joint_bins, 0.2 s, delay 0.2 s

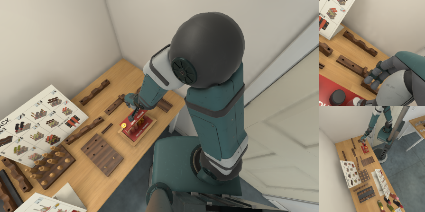R joints -50 22 140 -19 6, 317 336 251, -5 5 -100, 71 71 0, 30, tips 15 24 124, 24 69 125, 6 70 125. Torso joints 798. Base. Head 4 64. Camera 2 177 929, 44 3 -90, 6 -100 0

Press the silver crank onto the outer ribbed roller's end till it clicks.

130 128 117 139 127 82 128 128 128 128 128 128 128 128 128 128 128 128 128 128 128
